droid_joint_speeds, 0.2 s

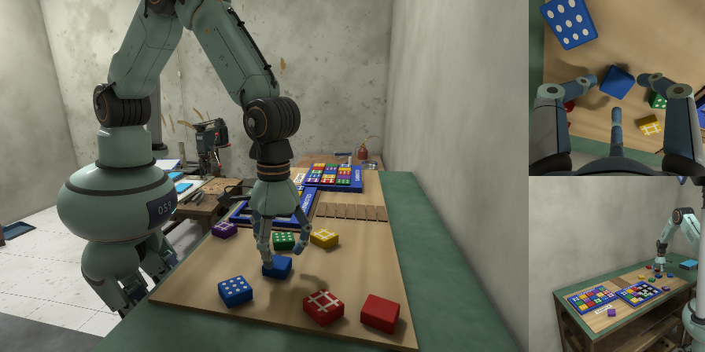R joints 25 40 95 5 39 -113, 469 -227 59, -1 0 -100, 10 100 0, 65, tips 0 -40 146, 36 20 147, -35 20 147. Torso joints 284. Base. Camera 600 -721 366, -27 92 -29, 96 27 -5

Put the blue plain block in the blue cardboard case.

[0.00, 0.07, -0.04, 0.00, -0.04, 0.00, 0.54, 0.000, 0.000, 0.000, 0.000, 0.000, 0.000, 0.000, 0.000, 0.000, 0.000, 0.000, 0.000, 0.00]
